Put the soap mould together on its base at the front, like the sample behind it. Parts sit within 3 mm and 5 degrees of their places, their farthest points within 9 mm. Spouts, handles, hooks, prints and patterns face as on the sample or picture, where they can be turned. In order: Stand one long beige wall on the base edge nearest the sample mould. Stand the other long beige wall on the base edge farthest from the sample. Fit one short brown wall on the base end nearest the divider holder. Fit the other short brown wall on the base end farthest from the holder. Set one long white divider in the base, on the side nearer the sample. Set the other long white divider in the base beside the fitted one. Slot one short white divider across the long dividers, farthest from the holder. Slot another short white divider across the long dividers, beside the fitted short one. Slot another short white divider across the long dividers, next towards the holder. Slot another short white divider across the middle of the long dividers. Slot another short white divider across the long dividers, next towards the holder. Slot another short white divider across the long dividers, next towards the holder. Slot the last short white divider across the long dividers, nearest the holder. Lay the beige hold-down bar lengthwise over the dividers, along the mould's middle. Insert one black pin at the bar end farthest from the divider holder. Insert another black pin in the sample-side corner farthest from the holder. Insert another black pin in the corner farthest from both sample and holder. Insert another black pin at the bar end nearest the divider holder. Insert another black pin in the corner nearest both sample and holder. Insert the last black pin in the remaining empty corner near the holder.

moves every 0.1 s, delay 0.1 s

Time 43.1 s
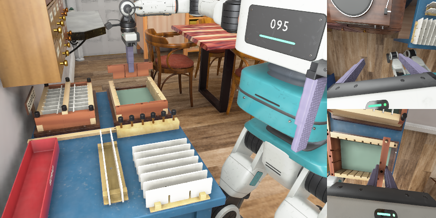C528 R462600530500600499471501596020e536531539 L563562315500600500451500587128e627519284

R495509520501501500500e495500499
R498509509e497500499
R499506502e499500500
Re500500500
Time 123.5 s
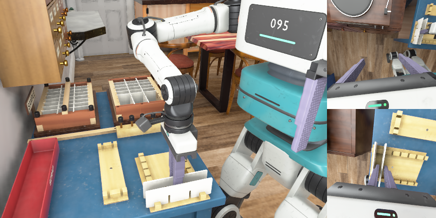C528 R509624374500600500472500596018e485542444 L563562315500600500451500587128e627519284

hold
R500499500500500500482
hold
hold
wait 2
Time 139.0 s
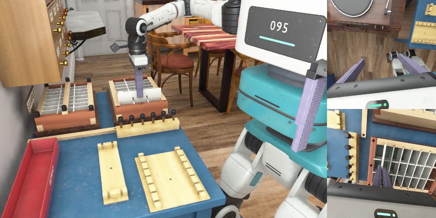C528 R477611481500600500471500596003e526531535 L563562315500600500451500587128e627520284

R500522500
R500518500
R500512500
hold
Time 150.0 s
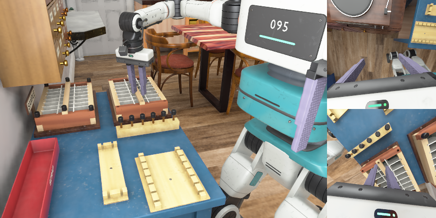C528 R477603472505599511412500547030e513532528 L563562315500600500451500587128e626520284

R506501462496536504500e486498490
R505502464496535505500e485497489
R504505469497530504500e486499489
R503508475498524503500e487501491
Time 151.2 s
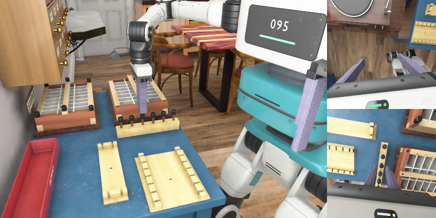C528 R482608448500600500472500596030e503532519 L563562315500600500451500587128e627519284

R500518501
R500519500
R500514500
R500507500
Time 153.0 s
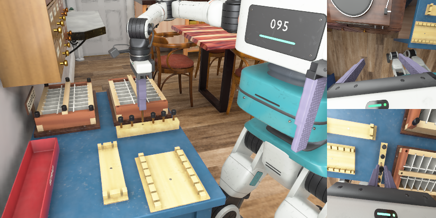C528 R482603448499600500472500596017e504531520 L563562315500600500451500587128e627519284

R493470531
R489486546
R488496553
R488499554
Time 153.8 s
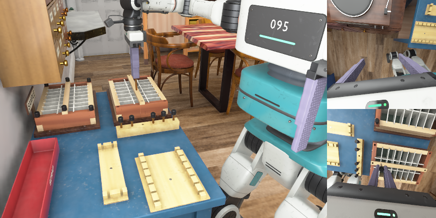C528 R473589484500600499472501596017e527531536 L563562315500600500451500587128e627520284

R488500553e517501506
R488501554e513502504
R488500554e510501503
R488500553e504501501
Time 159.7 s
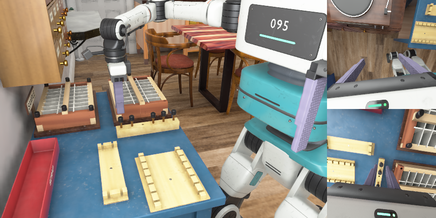C528 R463606443500600501472499596031e495532510 L563562315500600500451500587128e626520283

hold
R500500500
hold
R500501500e499497500
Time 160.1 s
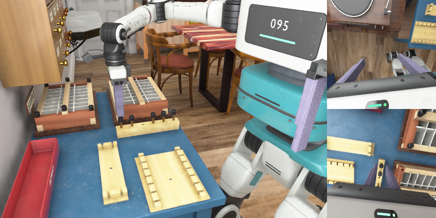C528 R463608442500600500472500596031e495532510 L563562315500600500451500587128e626520283

R500509500e499498499
R500517500 Le501496501
R500519500
R500515500
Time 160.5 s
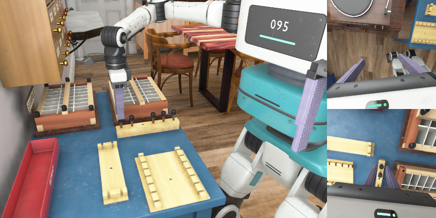C528 R463612442500600500472500596031e495532509 L563562315500600500451500587128e627519284

R501508500
hold
hold
R500500500500500500477
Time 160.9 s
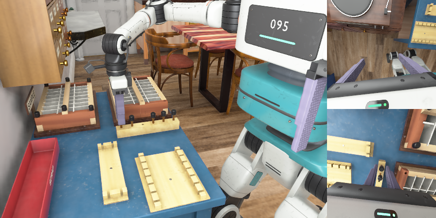C528 R463616442500600500472500596031e495533509 L563562315500600500451500587128e627519284

hold
hold
hold
hold
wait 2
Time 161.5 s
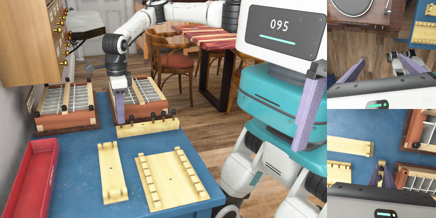C528 R463616442500600500472500596017e495533509 L563562315500600500451500587128e627519284

hold
R499492500
R499482500
R500469500
R500460501
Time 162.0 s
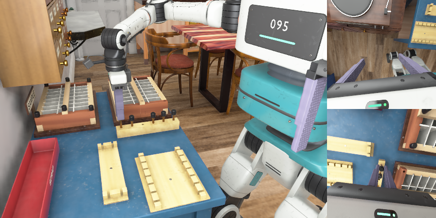C528 R463611442500600500472500596017e495532509 L563562315500600500451500587128e627519284

R497457511
R494462523
R491476537
R488490547
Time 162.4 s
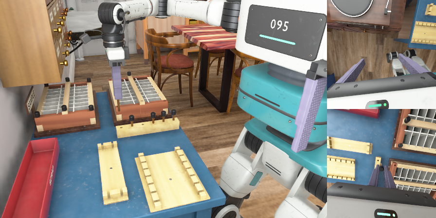C528 R461594449500600500471500596017e498529513 L563562315500600500451500587128e627519284

R487497551
R487500552
R487501552
R486500552
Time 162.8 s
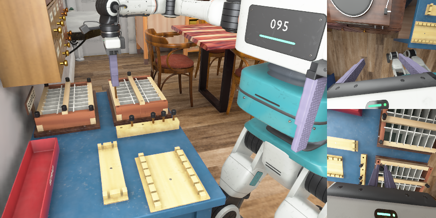C528 R455592471500600500472501596017e507529523 L563562315500600500451500587128e627519284

R486500552
R487500551
R487500551
R486500552
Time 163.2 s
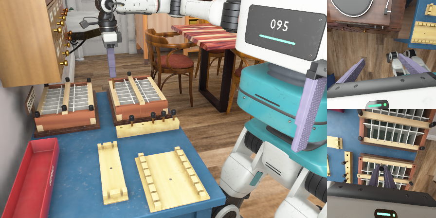C528 R449592494500600499472501596017e514530529 L563562315500600500451500587128e627519284

R486500552
R486500551
R487501550
R487503548
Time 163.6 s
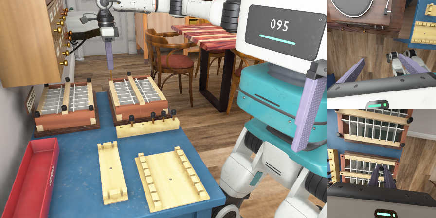C528 R442592516501600499472501596017e516530530 L563562315500600500451500587128e627519284

R488506541
R491509532
R494510519
R497510509
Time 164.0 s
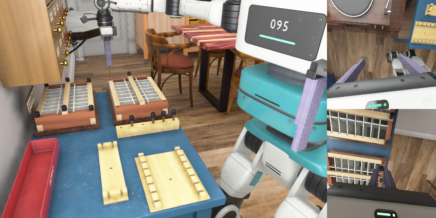C528 R438595532500600499472501596017e513531527 L563562315500600500451500587128e627519284

hold
R500502500
hold
hold
R500502499
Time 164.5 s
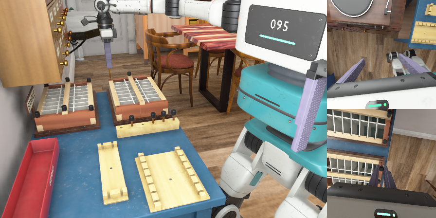C528 R437598534500600500472500596017e512531527 L563562315500600500451500587128e627519284

R500505499
R499507499
R499509500
R500514500
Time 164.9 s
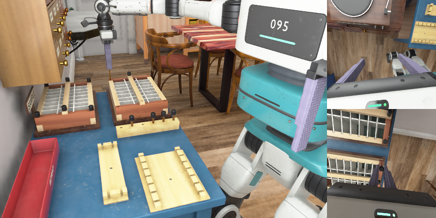C528 R437599533500600500472500596017e512531527 L563562315500600500451500587128e627519284

R500518500
R500521500
R500522500
R500518500
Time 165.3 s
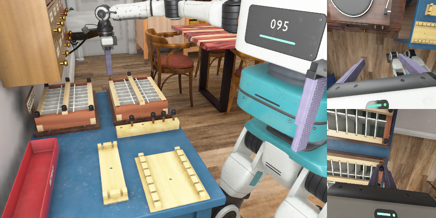C528 R437607533500600500472500596017e511532526 L563562315500600500451500587128e627519284

R500512500
R500505500
R500501500
hold
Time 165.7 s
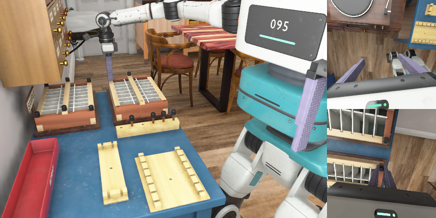C528 R437612533500600500472500596017e511533526 L563562315500600500451500587128e627519284

hold
R501500500500500500514
hold
hold
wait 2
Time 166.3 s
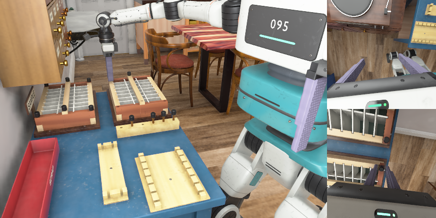C528 R437613533500600500472500596031e511533526 L563562315500600500451500587128e627519284

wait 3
R499490500
R500479499
R505468493
R512464485500500499500
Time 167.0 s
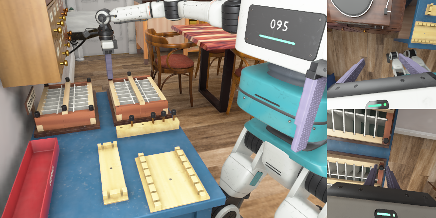C528 R437608533500600500472500596031e512532527 L563562315500600500451500587128e627519284

R521473473501500498500
R529488462501500498500
R532497457500500497500
R533500457
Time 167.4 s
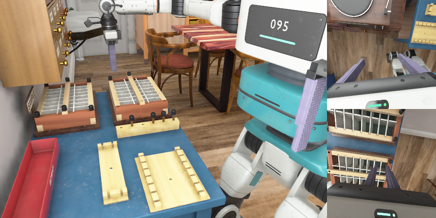C528 R446597522501600501472499596031e519530532 L563562315500600500451500587128e627519284

R533501456500500497500
R534501456500500497500
R534501456499500497500e505502503
R533501456499500497500e502502502
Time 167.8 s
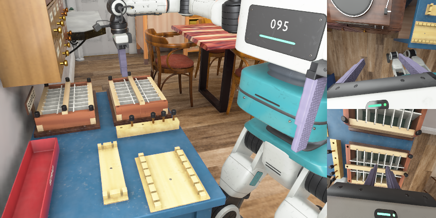C528 R460597504504600503471499596031e525530535 L563562315500600500451500587128e627519284

R533501456500500497500e498501500
R533500456500500497500e494500498
R533501456499500497500e491501496
R533501456499500497500e487502494
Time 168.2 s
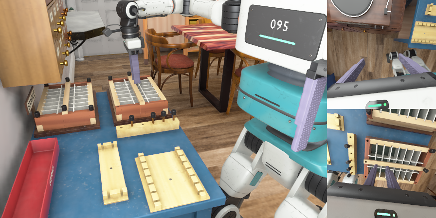C528 R475597486507600503471499596031e525530535 L563562315500600500451500587128e627519284

R533500456500500497500
R533501457500501497500
R532505458500500497500
R530510461500500497500
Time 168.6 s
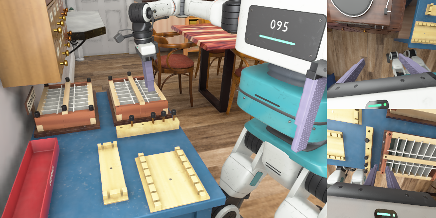C528 R490597467510599504472499596031e518531531 L563562315500600500451500587128e627519284

R523517470
R515523481499500498500
R507520491
R502514497
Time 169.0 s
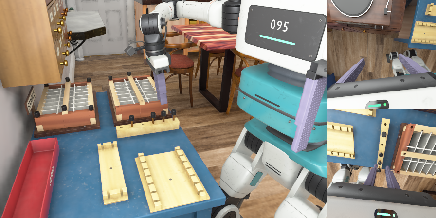C528 R500604454513599504472499596031e509533524 L563562315500600500451500587128e627519284

R500507499
hold
hold
hold
R500506500
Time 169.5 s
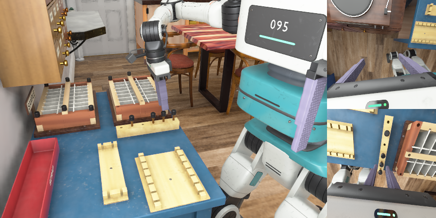C528 R501608453513599504472500596031e508534524 L563562315500600500451500587128e627519284

R500512500
R500515500
R500515500
R500512500
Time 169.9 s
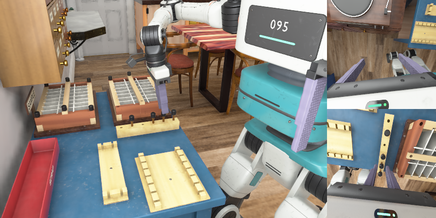C528 R501612453514599504472500596031e508534524 L563562315500600500451500587128e627519284

R500508500
hold
hold
R499500500
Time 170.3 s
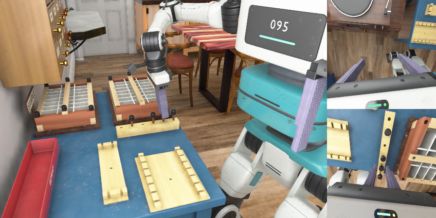C528 R501616453514599504471500596031e507535523 L563562315500600500451500587128e627519284

R499500500500501500477
hold
R500500500500500500500
hold
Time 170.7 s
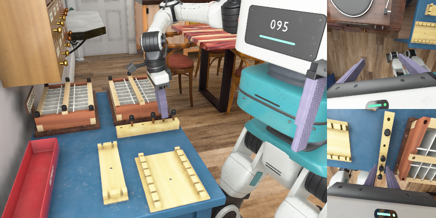C528 R501616453514599504472500596031e508535523 L563562315500600500451500587128e627519284

hold
hold
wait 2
R500492500
R500483500
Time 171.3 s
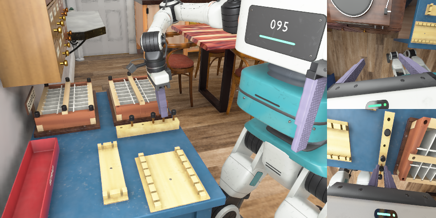C528 R501615454514599504472500596017e508535523 L563562315500600500451500587128e627519284

R500470500
R500459502
R499456511
R496462523
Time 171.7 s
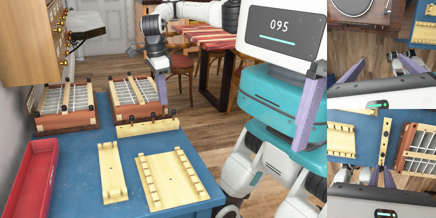C528 R501601454513599503472500596017e509533525 L563562315500600500451500587128e627519284

R493476537
R491489548
R491497553e543499522
R491500553e540502517
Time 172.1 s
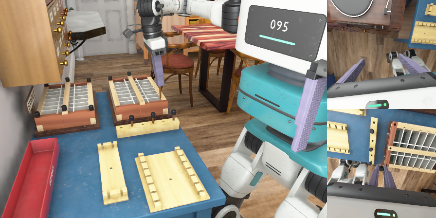C528 R497592471514599503472501596017e522530533 L563562315500600500451500587128e627519284

R490501553e537502514
R490500553e532500509
R490500553e528500507
R490500553e524500505
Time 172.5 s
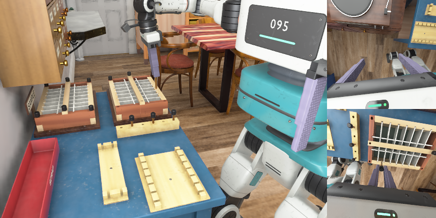C528 R492592494514599503472501596017e539530540 L563562315500600500451500587128e627519284

R490500553e519500503
R490500553e515500502
R490500552e509499501
R490500552e505493500
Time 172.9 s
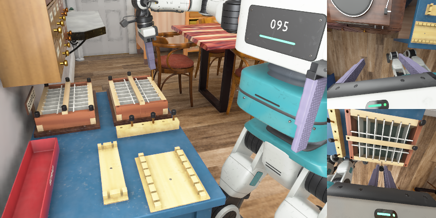C528 R487592517514599503472501596017e548531542 L563562315500600500451500587128e627519284

R490501552e503489500
R490503550e500494500
R491506542
R493509532
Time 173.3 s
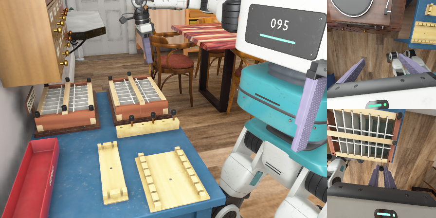C528 R483593539514599503472501596017e549528542 L563562315500600500451500587128e627519284

R496510520
R497509509
R499506502
hold
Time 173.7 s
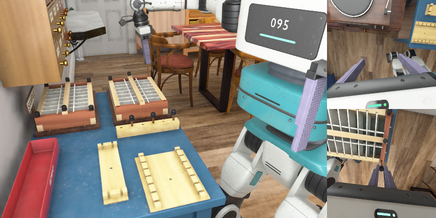C528 R481597547514599504472500596017e547528542 L563562315500600500451500587128e627519284

hold
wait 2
R499502500
R499505499501499500500
R500508499
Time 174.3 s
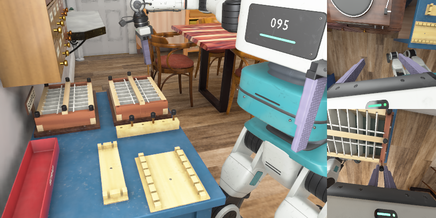C528 R481597547513599504472500596017e547528542 L563562315500600500451500587128e627519284

R500509500500500500500
R500513500
R500518500
R500522500
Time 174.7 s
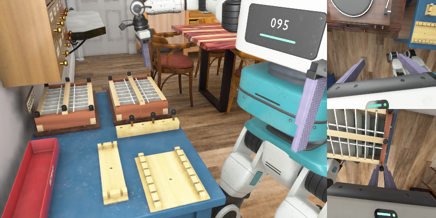C528 R481602546514599504471500596017e547528542 L563562315500600500451500587128e627519284

R500522500e498505500
R500518500
R499512500
R500505500
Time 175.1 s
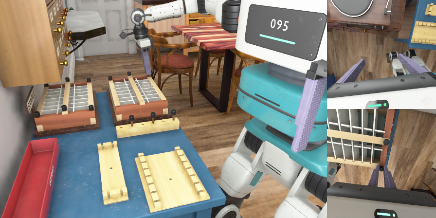C528 R481611546514599504472500596017e546529541 L563562315500600500451500587128e627519284

hold
R500500500
hold
R500500500500500500514
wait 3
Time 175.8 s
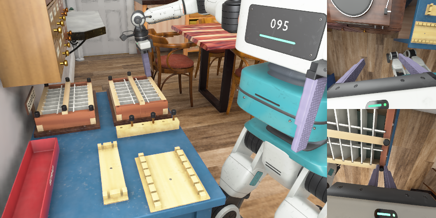C528 R481612546513599504472500596017e545529541 L563562315500600500451500587128e627519284

hold
hold
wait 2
R500490500
R500480497
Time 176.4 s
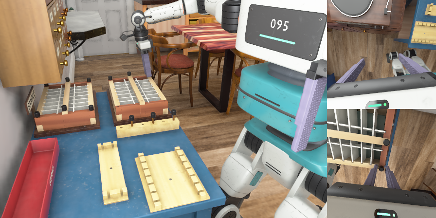C528 R481612546513599504472500596031e545529541 L563562315500600500451500587128e627519284

R502474484
R503475468500500501500
R503483456499500502500e508501501
R504493449499500502500e502502500
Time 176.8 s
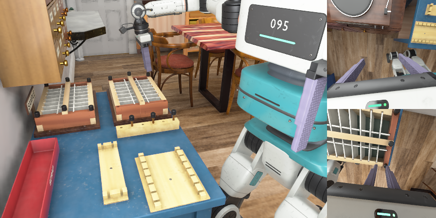C528 R482602539512599504471499596031e548527542 L563562315500600500451500587128e627519284

R504499447499500502500e499501500
R505500446e495502500
R504500446498500502500e491503499
R504501446498500502500e486503498
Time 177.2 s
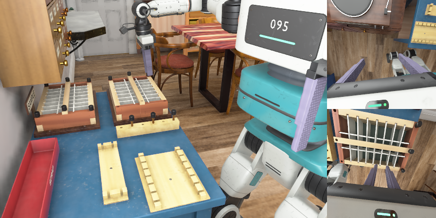C528 R484600517509600504471499596031e548528542 L563562315500600500451500587128e627519284

R504500446
R504500447499500502500
R504500447498501502500
R504500446498501502500
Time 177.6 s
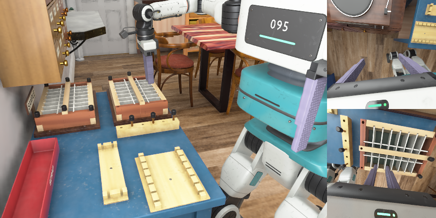C528 R487600494506600503471499596031e540529540 L563562315500600500451500587128e627519284

R504500446499500502500
R505501447499500502500
R504502448498500502500
R504505450498500502500
